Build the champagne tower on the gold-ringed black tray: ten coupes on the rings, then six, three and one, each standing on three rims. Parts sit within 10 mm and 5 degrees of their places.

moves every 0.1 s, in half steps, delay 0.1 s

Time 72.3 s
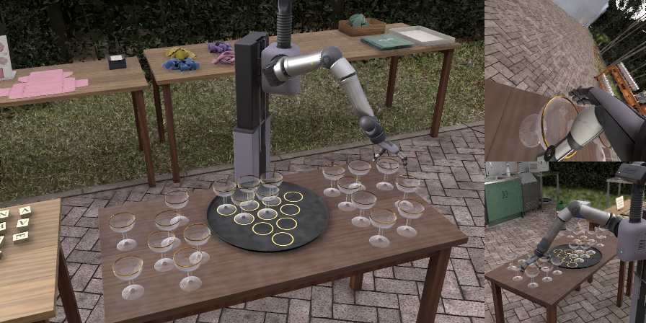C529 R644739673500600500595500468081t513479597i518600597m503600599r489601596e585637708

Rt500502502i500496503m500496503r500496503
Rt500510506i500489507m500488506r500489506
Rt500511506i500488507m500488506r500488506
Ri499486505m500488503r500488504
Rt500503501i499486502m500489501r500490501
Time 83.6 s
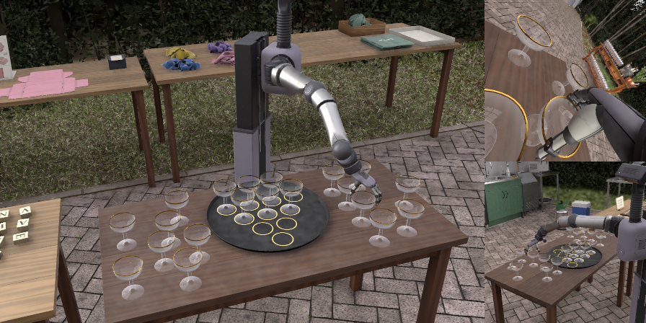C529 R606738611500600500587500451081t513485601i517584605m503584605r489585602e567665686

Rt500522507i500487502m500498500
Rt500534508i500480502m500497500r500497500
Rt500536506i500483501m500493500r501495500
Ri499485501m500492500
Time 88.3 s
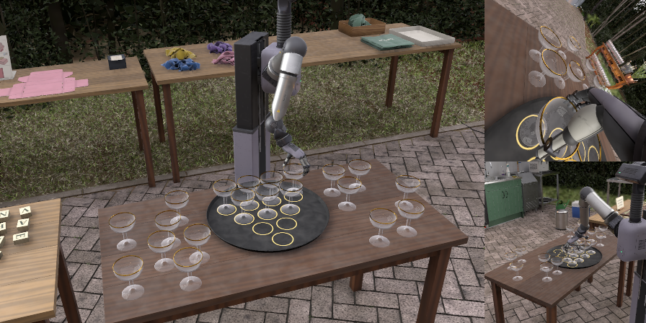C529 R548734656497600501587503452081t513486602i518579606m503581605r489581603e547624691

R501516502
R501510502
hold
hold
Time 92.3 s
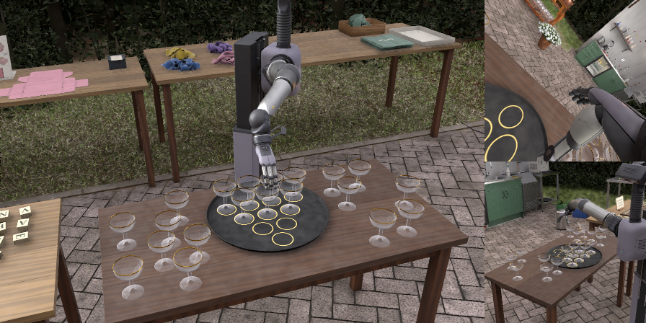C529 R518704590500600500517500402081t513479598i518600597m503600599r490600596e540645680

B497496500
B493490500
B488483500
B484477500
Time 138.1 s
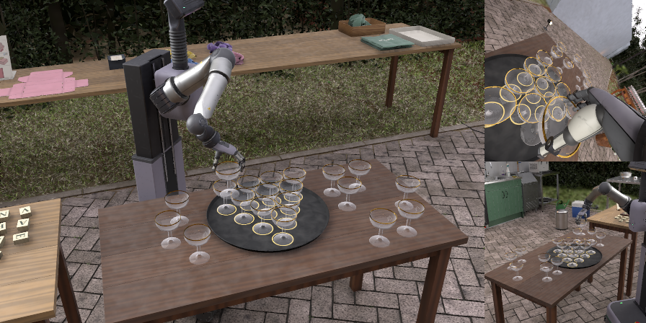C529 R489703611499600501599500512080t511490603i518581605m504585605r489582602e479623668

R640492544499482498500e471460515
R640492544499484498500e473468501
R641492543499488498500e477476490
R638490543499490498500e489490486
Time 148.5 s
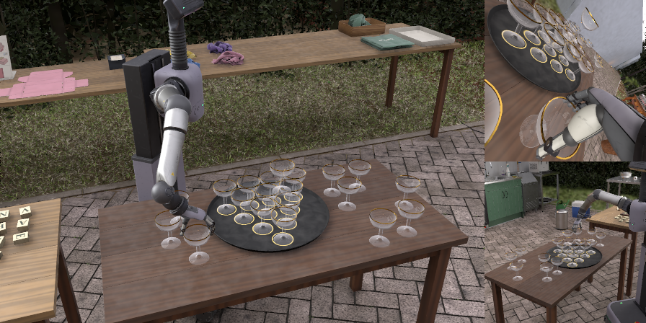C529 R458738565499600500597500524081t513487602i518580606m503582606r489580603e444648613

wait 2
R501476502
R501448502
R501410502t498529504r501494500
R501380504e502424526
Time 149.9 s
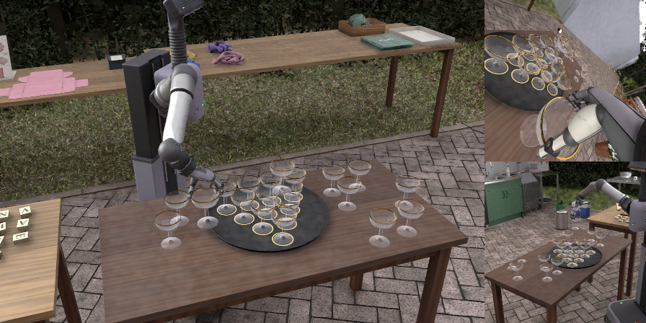C529 R471704572500600500597500525081t512488602i518580606m503582606r489580602e452625628

R625482568t498527504e558480559
R625484568e555484559
R625484568
R625484568
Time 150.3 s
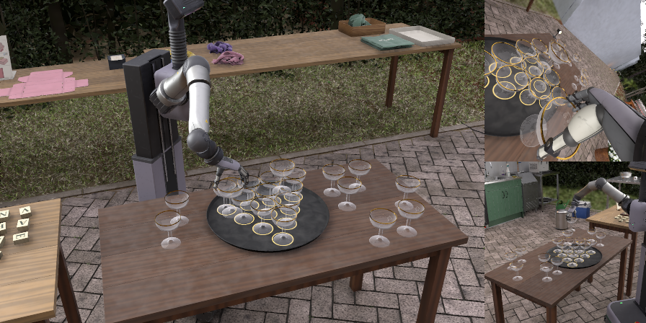C529 R491701582500600500597500525081t512488602i518580606m503582606r489580602e461622638

R625484568
R625484568t498526504r500492501
R622484567
R614490564499502498500
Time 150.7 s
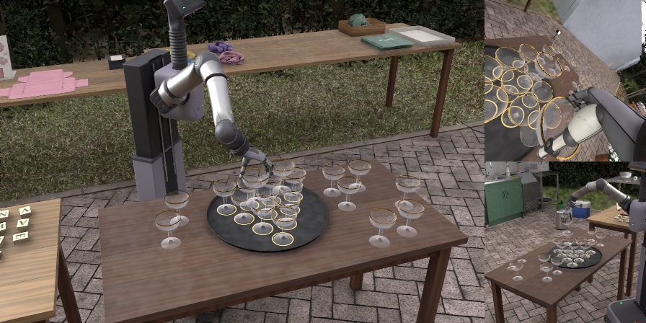C529 R512699593500600500597500525081t512487602i518579606m503582606r489580603e470622647

R594504554
R572518541
R542518526t498525504r501493500
R520510513500502500500
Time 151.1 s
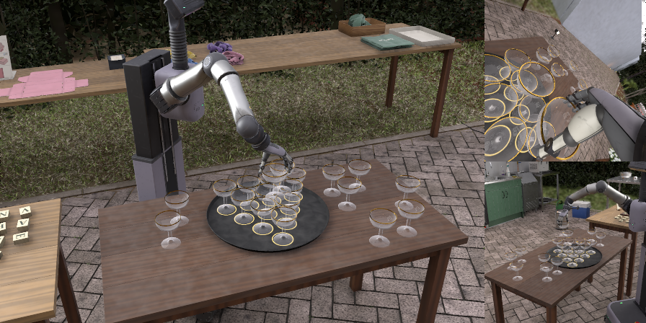C529 R525701600500600500597500524081t512487602i518579606m503582606r489580603e475625652

hold
hold
hold
hold
hold
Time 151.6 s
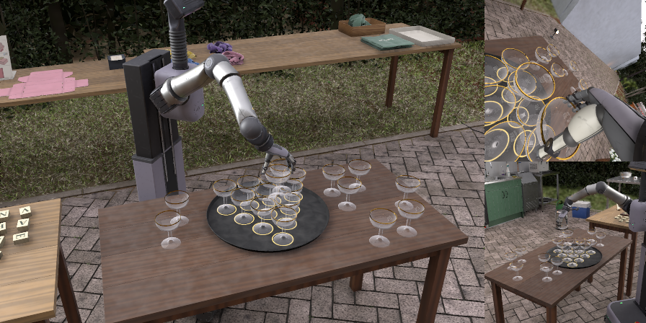C529 R526702600500600500597500523081t512487602i518579606m503582606r489580602e476626652

hold
R497496502
hold
hold
R498496504
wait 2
R502510506497500500500
R503524508496500501500
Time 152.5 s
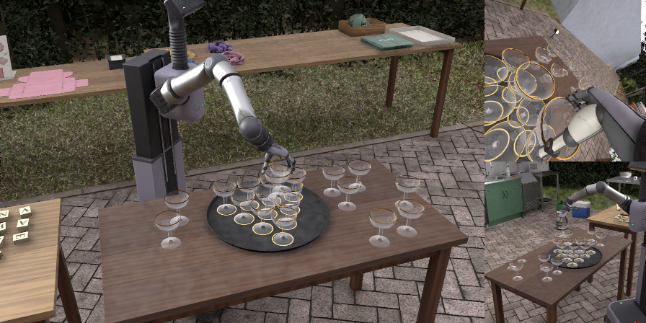C529 R526702600500600500597500523081t512487602i518579606m503582606r489580602e475626652

R503534508
R502532506497500502500
R500526503
R500518503
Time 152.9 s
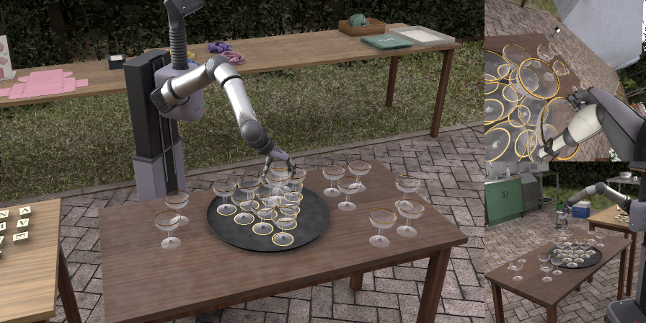C529 R527707601499600498597501523081t512487602i518579606m503582606r489580602e477628652

R500510503
R500506503
hold
hold
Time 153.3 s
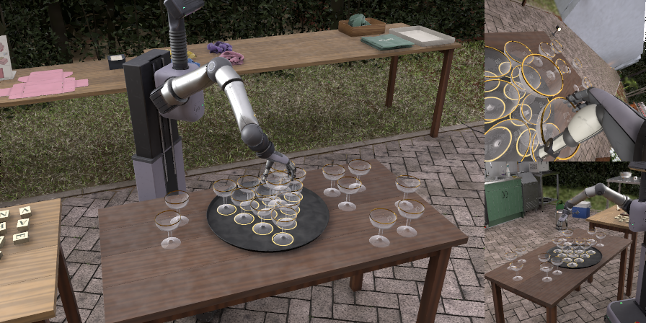C529 R527709601499600498597502523081t512487602i518579606m503582606r489580602e477629652

Rt499524504m500489500r501492501
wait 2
Rt499512503i500495501m500495500r500497500
Rt500501500i500501500m500501500r500501500
Rt500499499i500502500m500502500r500502500
Rt500498498i500503500m500503500r500503500
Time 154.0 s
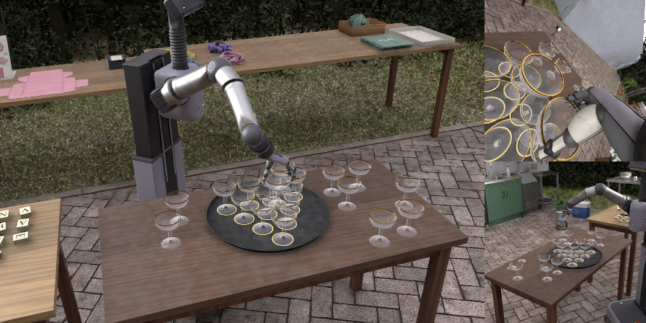C529 R527709601499600498597502523081t512486602i518581606m503583606r489580603e477629652

Rt500496498i500502500m500504500r500504500
Rt500494496i500509496m500512496r500512497
Rt499491494i500517491m501514494r500518493
Rt498496497m501512494
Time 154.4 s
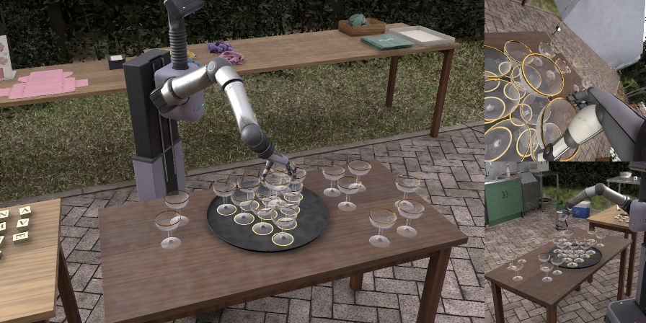C529 R527709601499600498597502523081t512481599i518586605m503591604r489588602e477629652

Rt501499500i500510495
Rm500503498
R494484502
R488454501502498499500e484474502
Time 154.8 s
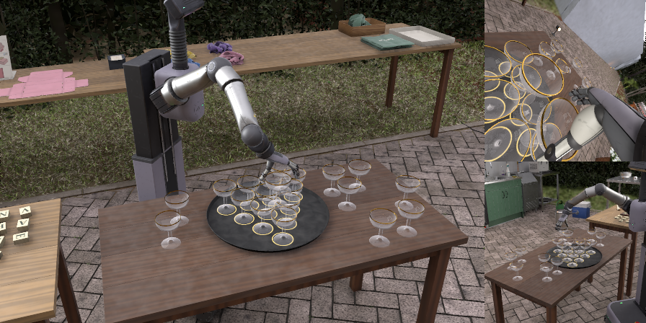C529 R527709601499600498597502523081t513478598i518600598m504600599r489600596e477629652

R466440498
R434444493502494499500
R399464487502494499500
R377480484502492499500
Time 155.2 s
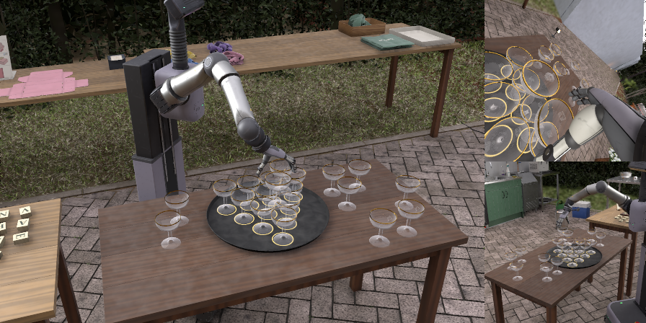C529 R522702600499600498597501525081t513478598i518600598m504600599r489600596e474624652

R364492481502492499500
R360500482
R360512482503496500500
R360526482e446486456
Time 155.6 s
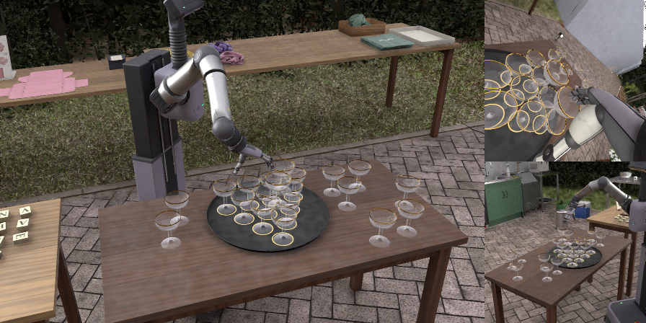C529 R499700596500600499596500529081t513478598i518600598m504600599r489600596e464617647

R364540481e447496447
R367550481
R368556483
R371556483498502501500
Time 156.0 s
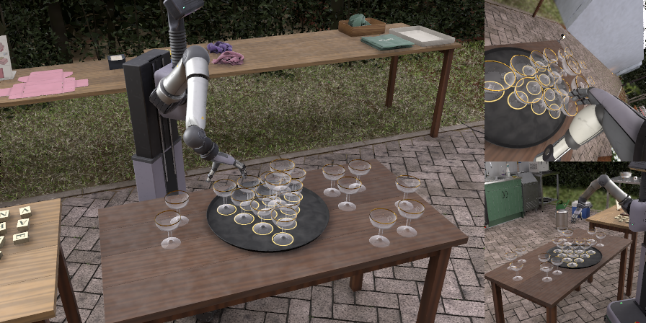C529 R476707593500600500596500530081t513478598i518600598m504600599r489600596e456617638

R369556484498504501500
R368556483498506501500
R368558483500508500500e437536437
R370558481500508500500e433540438
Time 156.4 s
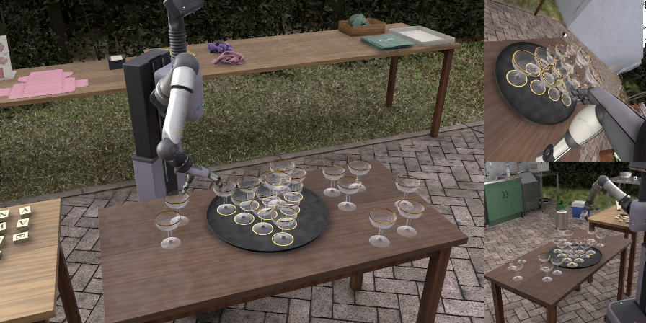C529 R455716590500600500596500527081t513478598i518600598m504600599r489600596e447621629

R375556482500508500500e433544443
R385550485500506503500e438544449
R411540490500506503500
R446524496
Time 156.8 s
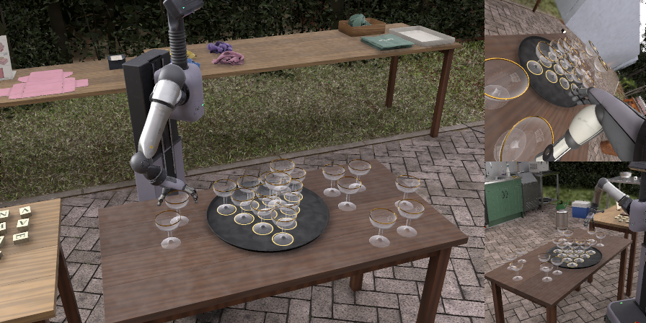C529 R435726586500600500597500523081t513478598i518600598m504600599r489600596e437628620

hold
hold
R500498500500500500500
R501498502
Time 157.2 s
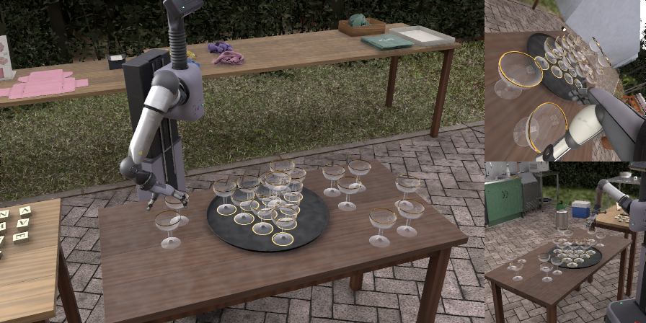C529 R430728586500600500598500522081t513478598i518600598m504600599r489600596e435629619

R501500502
R501512502
R501524502
R501538502
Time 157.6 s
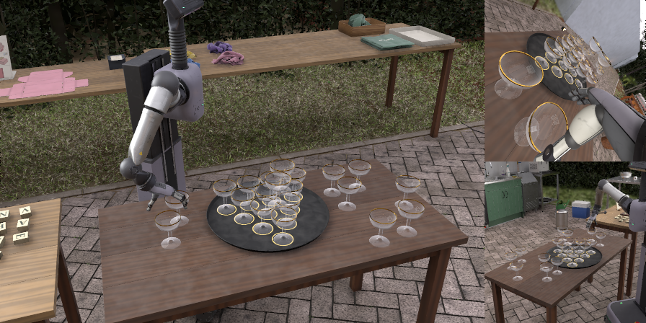C529 R430729586500600500598500522081t513478598i518600598m504600599r489600596e435630618

R500546500
R500546500
R501538502
R501524502
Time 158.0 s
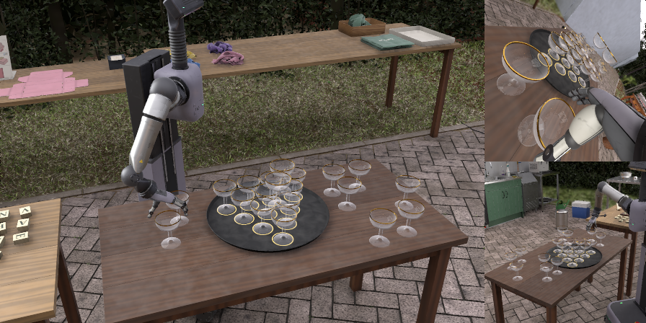C529 R430737586500600500598500522081t513478598i518600598m504600599r489600596e433635615

R501512502
hold
hold
hold
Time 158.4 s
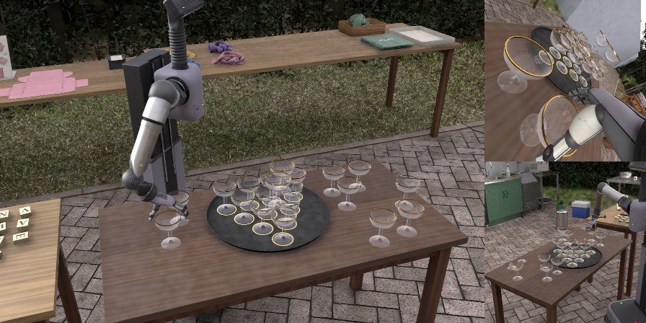C529 R430739586500600500598500522081t513478598i518600598m504600599r489600596e433636615

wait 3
R502500503
hold
hold
R501498502
hold
hold
Rt500508504i500491506m500492505r501492505
